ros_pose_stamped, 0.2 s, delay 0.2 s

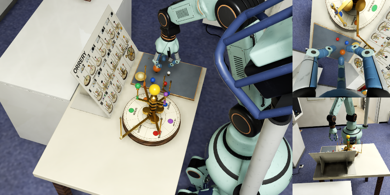R 353 -204 206, 0 1 -100, 100 -4 0, 31, tips 0 -24 146, 20 11 147, -20 12 146. Base. Camera 113 698 1265, 19 -54 -82, -92 -38 4
pose: {position: {x: 0.3533, y: -0.2041, z: 0.2056}, orientation: {x: -0.723, y: -0.691, z: -0.004, w: 0.003}}
gripper: {position: 0.0305}
thumb: {thumb_x: 0.0000, thumb_y: -0.0236, thumb_z: 0.1463}
index: {index_x: 0.0199, index_y: 0.0114, index_z: 0.1466}
middle: {middle_x: -0.0202, middle_y: 0.0117, middle_z: 0.1462}
base: {forward: 0.0000, left: 0.0000, turn_left: 0.000}

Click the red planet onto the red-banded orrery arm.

pose: {position: {x: 0.3448, y: -0.2342, z: 0.1311}, orientation: {x: -0.696, y: -0.718, z: 0.001, w: 0.001}}
gripper: {position: 0.0304}
thumb: {thumb_x: 0.0000, thumb_y: -0.0232, thumb_z: 0.1461}
index: {index_x: 0.0192, index_y: 0.0108, index_z: 0.1467}
middle: {middle_x: -0.0201, middle_y: 0.0118, middle_z: 0.1462}
